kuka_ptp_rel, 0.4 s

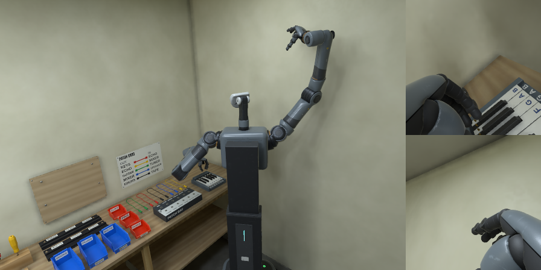R joints 155 76 -29 54 -104 102 -149, 186 -266 1941, 73 54 -42, 57 -14 81, 96, tips 17 -13 122, 29 106 123, 6 107 125, -18 107 121. L joints -37 41 19 131 74 -61 -39, 358 365 993, 8 -8 -99, -78 61 -11, 25, tips 17 -26 124, 25 -67 125, 6 -67 125, -13 -40 66. Torso joints 814. Base. Camera -1454 -131 1916, 92 24 -32, 23 -97 -8

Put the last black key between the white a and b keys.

R: PTP_REL {A1 0.08, A2 -0.02, A3 -0.01, A4 -0.01, A5 -0.03, A6 0.04, A7 0.01}
L: PTP_REL {A1 -5.80, A2 -1.70, A3 6.32, A4 -0.17, A5 6.31, A6 -1.51, A7 -7.01}
L: GRIP(25.4)
